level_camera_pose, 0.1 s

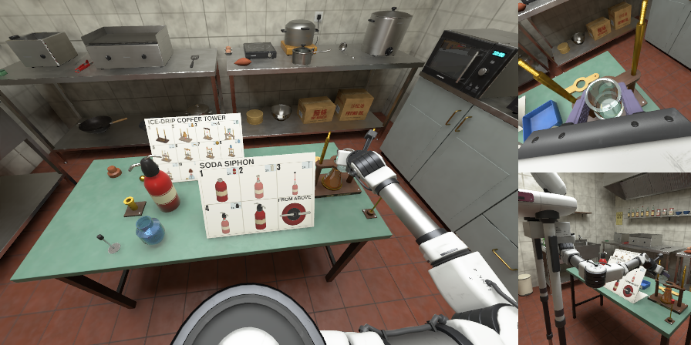R 330 481 554, 19 55 81, 97 0 -23, 49. Base. Head -7 46. Camera 1474, 0 72 70, 100 0 0
R582620389519555581597500477049 B500500500 E500500

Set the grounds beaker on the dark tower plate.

R583620394519555581597500478039 E499500
